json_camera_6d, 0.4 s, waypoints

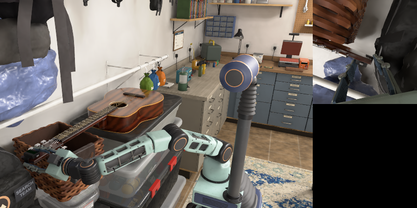R -469 206 1029, -88 -7 48, -33 81 -48, 57. Camera 1622, 3 -94 -35
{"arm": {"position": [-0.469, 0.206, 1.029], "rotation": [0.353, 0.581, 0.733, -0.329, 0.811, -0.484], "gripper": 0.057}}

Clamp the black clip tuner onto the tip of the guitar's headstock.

{"arm": {"position": [-0.469, 0.206, 1.026], "rotation": [0.355, 0.582, 0.732, -0.333, 0.810, -0.482], "gripper": 0.045}}
